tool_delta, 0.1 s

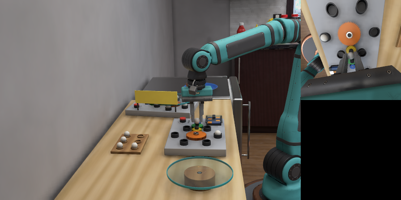R 151 450 1267, -1 100 0, -100 -1 4, 19. Camera 1392, -2 28 96, 100 6 0

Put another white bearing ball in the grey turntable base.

R493465508501500500481
